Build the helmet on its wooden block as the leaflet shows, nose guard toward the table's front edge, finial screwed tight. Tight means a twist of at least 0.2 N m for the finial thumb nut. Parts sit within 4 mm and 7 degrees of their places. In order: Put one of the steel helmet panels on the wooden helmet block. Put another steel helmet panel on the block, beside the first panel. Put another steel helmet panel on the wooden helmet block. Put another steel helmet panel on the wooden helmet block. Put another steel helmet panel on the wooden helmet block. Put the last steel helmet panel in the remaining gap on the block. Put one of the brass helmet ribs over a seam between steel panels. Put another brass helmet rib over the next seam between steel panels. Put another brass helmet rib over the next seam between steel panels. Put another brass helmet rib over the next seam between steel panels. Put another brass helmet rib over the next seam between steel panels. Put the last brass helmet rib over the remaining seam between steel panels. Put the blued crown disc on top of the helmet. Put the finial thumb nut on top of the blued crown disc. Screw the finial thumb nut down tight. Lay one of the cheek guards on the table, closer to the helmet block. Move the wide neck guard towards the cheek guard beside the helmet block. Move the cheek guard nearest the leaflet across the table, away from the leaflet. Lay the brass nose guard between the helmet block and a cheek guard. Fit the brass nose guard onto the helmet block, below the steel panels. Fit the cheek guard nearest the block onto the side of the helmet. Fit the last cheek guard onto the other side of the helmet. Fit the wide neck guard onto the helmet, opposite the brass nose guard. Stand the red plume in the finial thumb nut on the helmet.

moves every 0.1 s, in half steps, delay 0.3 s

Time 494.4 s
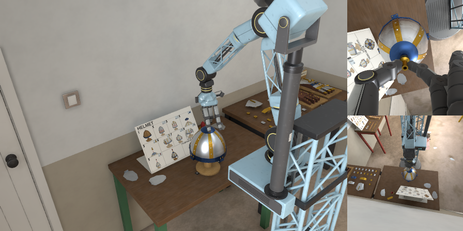C529 R536715619502600496527496404006t500483675i530603673m500513678r470598676e592569557

hold
R500502500500522500500
R500502500500548500500t500510496m500484493
R500502500502570499500i500505497m500485494
R499502498502582499500
R499502498502588499500t500509497
R499502498502588499500
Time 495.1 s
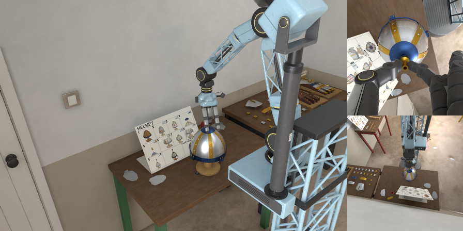C529 R536715619501600496512496401006t500484675i530603673m500513678r470598676e592569557

R499502498502588499500
R499502498502588499500
R499502498502588499500
R499502498501588498500
R499504498501588498500
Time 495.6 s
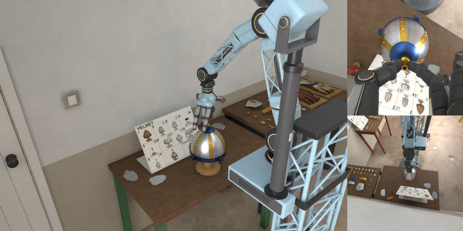C529 R536715619499600498441498419007t500483676i530608671m500513678r470598676e591569554

R500504500499588498500
R499502498499588498500
R498502499499588498500t500510496m500487495
R498502499500590500500
R499504498500590500500
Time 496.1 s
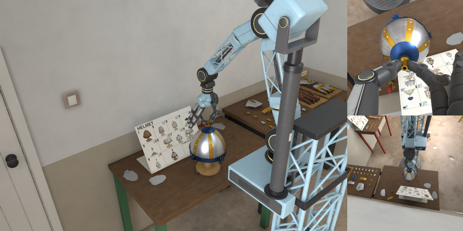C529 R536715620500600500401500484007t500483676i530608670m500513678r470598676e590569553

R499502498500590500500
R498502499499590498500
R498502499500592500500
R498504499500590500500
R498502499500590500500e487502491
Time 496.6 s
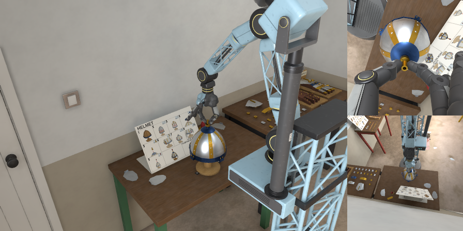C529 R536715620500600500419500559007t500483676i530608670m500513678r470598676e589569552

R498502501500590500500
R498502499500592500500
R498502499500592500500
R498504501499590498500
R498502499499590498500
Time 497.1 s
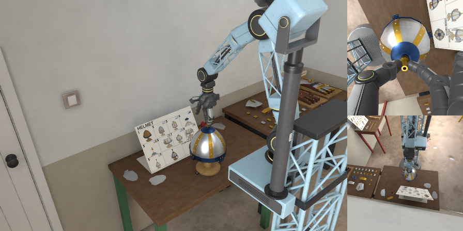C529 R536715620500600500486500599007t500483676i530608670m500513678r470598676e586569550

R498502499500590500500
R498504501500592500500
R498504501500592500500
R498502501500590500500
R498502501500590500500
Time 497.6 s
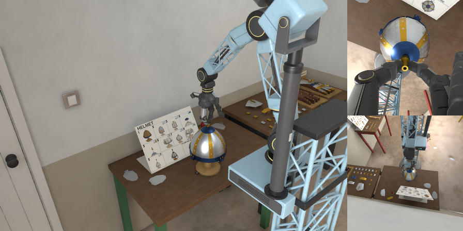C529 R536715620500600500561500579007t500483675i530608670m500513678r470598676e585569548

R498504501500592500500
R498504501500592500500
R498502501502592499500
R500504500500584500500
R500504500500568500500e483504490
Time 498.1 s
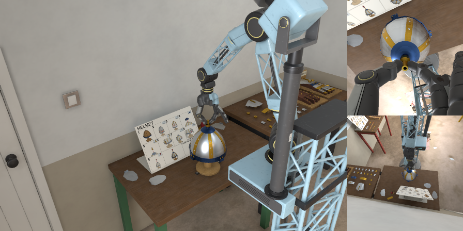C529 R536715619500600500599500511007t500484675i530608670m500514678r470598676e583569547

R500504500500546500500t500505498m500492497
Rt500501500m500499500
R500504500500506500500t500499500m500501500
hold
Rt500499500m500501500
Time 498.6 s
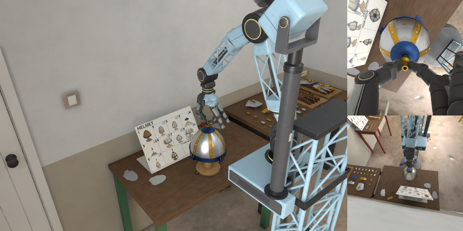C529 R536715619500600500586500448007t500484675i530608670m500514678r470598676e580570544

Rt500499500m500501500
Rt500495500m500504500
Rt500493500i500508494m500506500r500513492
Ri500507495r500520487
Rt500497500i500513490m500503500r500520487
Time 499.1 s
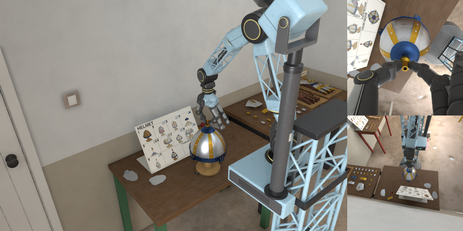C529 R536716619500600500584500446011t500482676i530608670m500516678r470598676e579570544

Ri500510492r500515489
Ri500509492r500509493
R500500500500490500500t500501500i500506495
R500498500500472500500r500503497
R501498502500448500500
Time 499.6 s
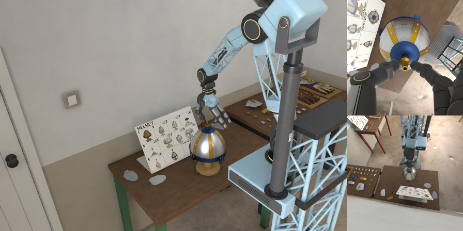C529 R536716619500600500584500446023t500476676i530619662m500522678r470621660e579570544

R501500502500426500500i500501499
R500500500500414500500
R500500500500410500500
R500500500498412501500
R501500502498412501500
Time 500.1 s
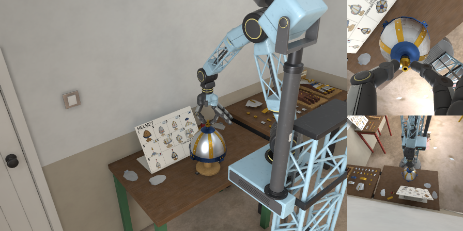C529 R536716620500600500599500485022t500477676i530624657m500522678r470624657e581570545

R501500502501412502500
R500500500501410502500
R500500500500412500500
R498500501500412500500
R500498500500412500500
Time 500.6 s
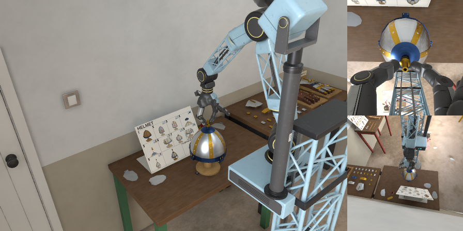C529 R536716620500600500580500561022t500477676i530625657m500522678r470624657e583569548

R502498499498412501500
R500500500498412501500
R498500501500412500500
R500500500501410502500
R500498500501410502500
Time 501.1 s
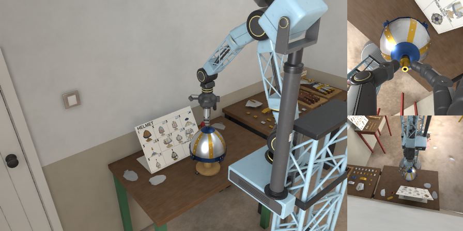C529 R536716620500600500512500599022t500477676i530625657m500522678r470624657e585569549

R501500502500412500500
R500500500500412500500
R499500498498412501500
R500500500500412500500
R500500500500412500500
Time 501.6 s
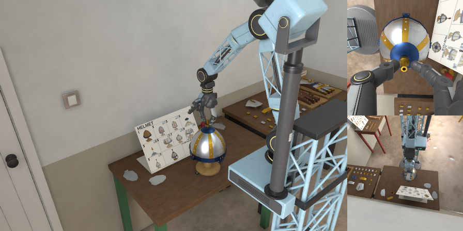C529 R535716620500600500437500578022t500477676i530625657m500522678r470624657e587569551

R499500498500412500500
R500500500500412500500
R502500499500412500500
R502500499500410500500
R500500500500410500500
